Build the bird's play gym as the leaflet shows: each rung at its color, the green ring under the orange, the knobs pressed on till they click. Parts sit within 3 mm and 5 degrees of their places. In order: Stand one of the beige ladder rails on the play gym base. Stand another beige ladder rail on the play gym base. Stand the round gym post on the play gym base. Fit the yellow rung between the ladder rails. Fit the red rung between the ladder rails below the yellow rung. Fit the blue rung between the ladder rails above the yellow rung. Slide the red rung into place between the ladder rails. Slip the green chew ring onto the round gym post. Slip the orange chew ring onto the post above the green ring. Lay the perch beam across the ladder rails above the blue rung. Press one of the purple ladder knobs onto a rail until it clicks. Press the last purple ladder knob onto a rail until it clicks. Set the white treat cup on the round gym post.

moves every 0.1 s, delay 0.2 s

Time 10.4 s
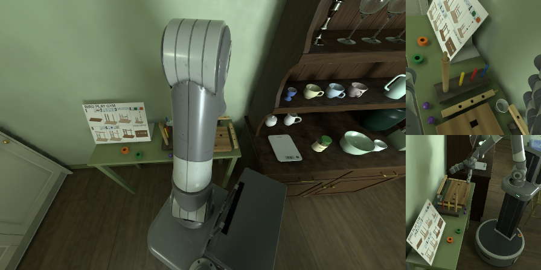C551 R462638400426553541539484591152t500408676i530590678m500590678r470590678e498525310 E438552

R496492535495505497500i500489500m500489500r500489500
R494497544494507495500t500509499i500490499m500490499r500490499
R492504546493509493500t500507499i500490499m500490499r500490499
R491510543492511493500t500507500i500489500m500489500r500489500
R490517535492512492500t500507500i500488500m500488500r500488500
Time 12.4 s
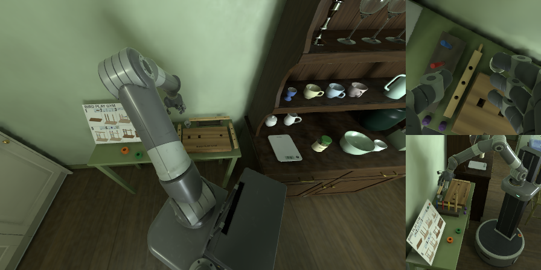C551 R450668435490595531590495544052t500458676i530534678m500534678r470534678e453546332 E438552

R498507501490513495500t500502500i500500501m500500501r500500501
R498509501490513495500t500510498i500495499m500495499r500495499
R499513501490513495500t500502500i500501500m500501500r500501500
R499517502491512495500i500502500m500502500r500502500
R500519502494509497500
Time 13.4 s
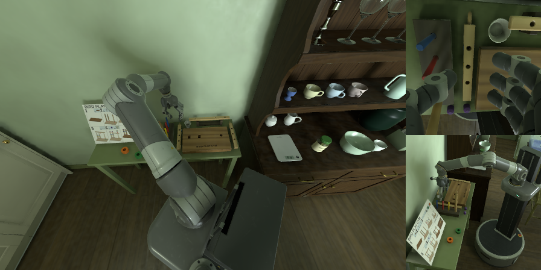C552 R449680435512599501599488508045t500465676i530533678m500533678r470533678e437572343 E438552

R500499500t500495500i500504500m500504500r500504500
R502492499501495501500t500487500i500513500m500513500r500513500
R504484499501490502500t500479500i500520500m500520500r500520500
R505482498502486502500t500474500i500525500m500525500r500525500
R507485498503483502500t500475500i500527500m500527500r500527500
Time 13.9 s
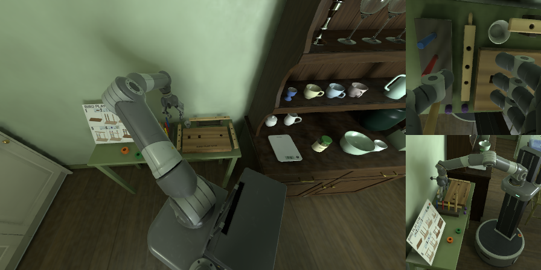C551 R450676434511599503598489515067t500454676i530544678m500544678r470544678e438568342 E438552

R507487498503482503500t500478500i500522500m500522500r500522500
R509488498503482503500t500484500i500514500m500514500r500514500
R509490498503481502500t500488499i500507499m500507499r500507499
R510491497503481502500
R511491497503482503500t500496500
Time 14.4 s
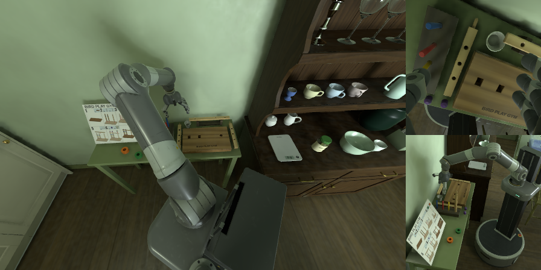C551 R453670434504599510590492543124t500426676i530574679m500574679r470574679e444558339 E438552

R514492497503483504500t500499500
R518494497503482504500
R523499497503482504500
R528511498503482503500
R530524499503483503500
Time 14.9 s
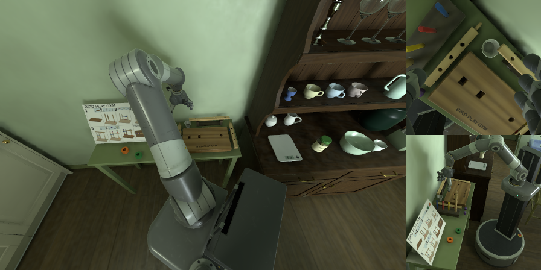C551 R461666432494598516569493572130t500422676i530576678m500576678r470576678e457548336 E438552

R518534502503483502500
R503536504504482500500
R488535505505482498500
R480531506505482496500
R472528506505482495500
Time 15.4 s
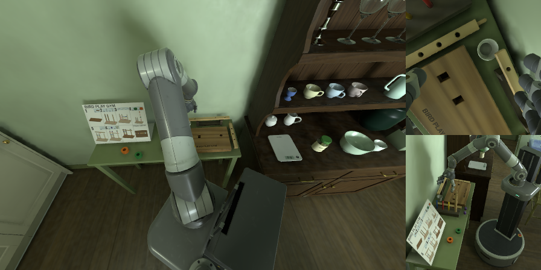C552 R469681433485597519541489590130t500422676i530576678m500576678r470576678e471550344 E438552

R467527506505483495500
R462526506504483495500
R461525506504483495500
R468523505503486496500
R476520503502490497500
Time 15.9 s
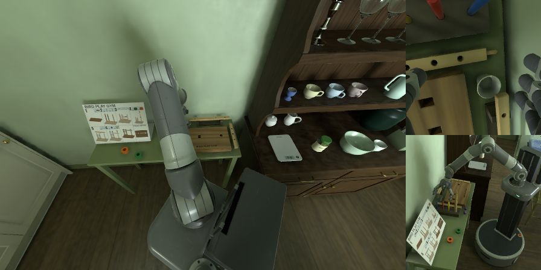C551 R452697437487597522507479598130t500422676i530576678m500576678r470576678e465559351 E438552

R488511502
R496503501501499500500
hold
hold
R501506499
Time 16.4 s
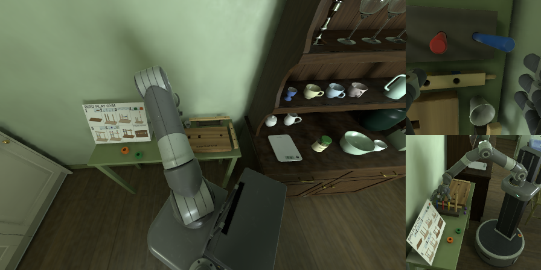C551 R444704438488597523494476597130t500422676i530576678m500576678r470576678e459566354 E438552

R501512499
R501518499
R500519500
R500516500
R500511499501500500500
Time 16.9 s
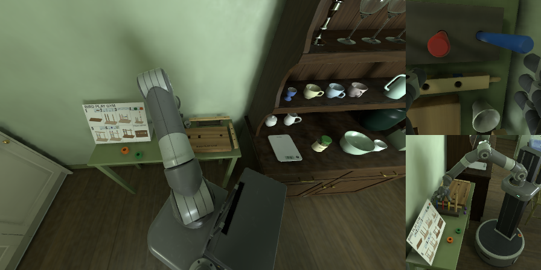C551 R444710438488597523495477597130t500422676i530576678m500576678r470576678e460569356 E438552

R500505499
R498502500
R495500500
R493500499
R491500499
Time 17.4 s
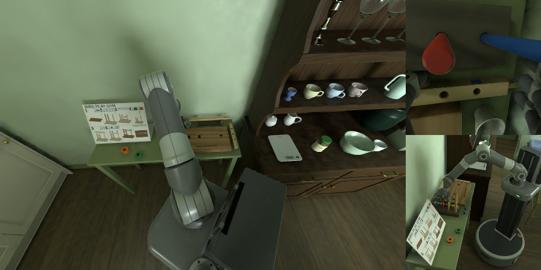C551 R443714438488596524495476597130t500422676i530576678m500576678r470576678e460572358 E438552

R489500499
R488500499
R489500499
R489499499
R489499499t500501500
